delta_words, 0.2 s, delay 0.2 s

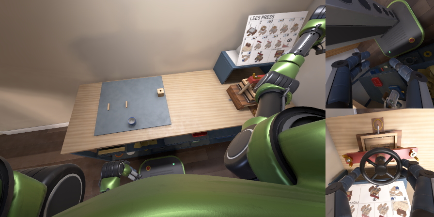R 713 422 544, -1 100 0, -99 -1 -16, 87, tips 0 -50 145, 12 53 147, -12 53 147. L -165 808 -12, 51 82 -25, -65 56 51, 44, tips 0 31 146, 12 -30 147, -12 -30 147. Base. Head -9 60. Camera 1566, 0 87 50, 100 0 0

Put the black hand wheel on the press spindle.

R down 12 close 15t500523498i500480500m500479500 L right 0t500500500i500500500m500500500 B500500500
